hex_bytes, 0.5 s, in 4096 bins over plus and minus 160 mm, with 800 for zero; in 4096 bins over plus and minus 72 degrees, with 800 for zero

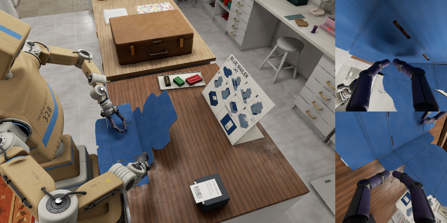R -87 913 513, 13 75 65, 0 -66 75, 5, tips 0 -11 146, 0 10 147. L -231 974 740, 54 65 -53, 47 30 83, 6, tips 0 12 147, 0 -10 146. Base. Camera 1865, 0 75 67, 100 -1 0

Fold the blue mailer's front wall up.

C7362166D7777CF353F4C8008008008008008007408578687E99BA56DF60800800800800800800800800800
